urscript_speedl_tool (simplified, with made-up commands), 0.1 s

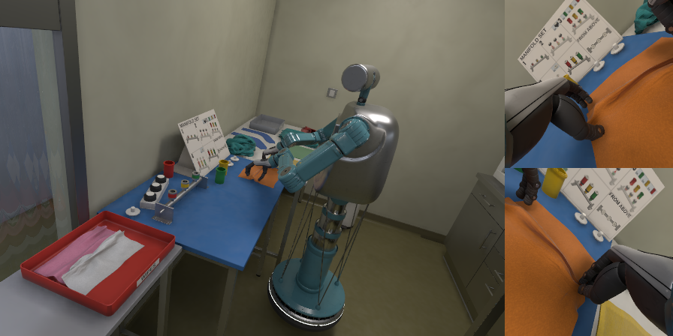R 211 709 1620, -1 100 1, -95 -1 31, 0, tips 15 32 123, 21 44 124, 4 45 124. L 137 703 1437, -20 98 7, 93 21 -30, 52, tips 15 -16 124, 21 -82 125, 4 -82 125. Base. Camera 724, 7 41 91, 98 -17 0

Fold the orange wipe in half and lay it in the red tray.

right: speedl(in_tool([0.000, 0.000, 0.000, 0.00, 0.00, 0.00]), a=5)
right: rq_move(255)
right: set_thumb([0.000, 0.000, 0.000])
right: set_index([0.000, 0.000, 0.000])
right: set_middle([0.000, 0.000, 0.000])
left: speedl(in_tool([-0.002, 0.039, -0.012, 0.00, 0.00, 0.00]), a=5)
left: rq_move(104)
left: set_thumb([0.000, 0.000, 0.000])
left: set_index([0.000, 0.000, 0.000])
left: set_middle([0.000, 0.000, 0.000])
set_base([0.000, 0.000, 0.00])
